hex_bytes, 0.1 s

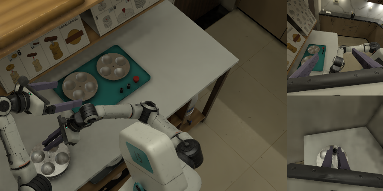R -258 1519 666, -67 70 -25, -35 0 94, 17. L -160 1187 721, 69 50 52, 69 -27 -67, 128. Base. Camera 2466, 8 85 52, 100 -10 0

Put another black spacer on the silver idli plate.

7C0801838800800800FFF800800800800800800000800800800
